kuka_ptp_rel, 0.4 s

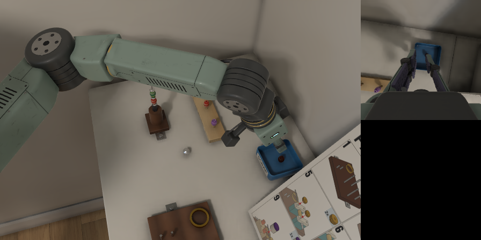R joints -23 96 82 94 102 79 130, 812 -265 872, 39 -19 -90, -39 -92 2, 22. Torso joints 584. Camera 401 -405 1495, 40 43 -81, 70 -72 -4

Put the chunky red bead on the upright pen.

PTP_REL {A1 -8.06, A2 2.63, A3 -2.65, A4 -0.74, A5 -7.65, A6 6.66, A7 2.04}
GRIP(29.9)
